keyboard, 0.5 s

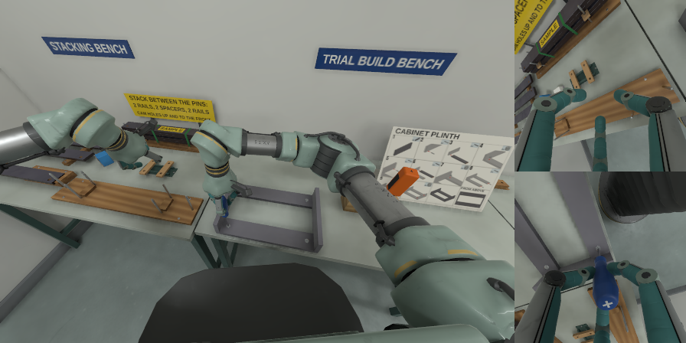R -106 461 309, -4 100 -3, -88 -5 -48, 22, tips 0 -15 145, 20 8 145, -14 14 145. L -366 374 433, -11 84 54, 96 23 -15, 48, tips 0 31 146, 28 -16 147, -28 -16 146. Base. Camera 622, 0 71 70, 100 0 0

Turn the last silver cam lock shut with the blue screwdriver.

R> r4 s1 q3 x15 index 3 -1 1 middle 1 5 0 L> x1
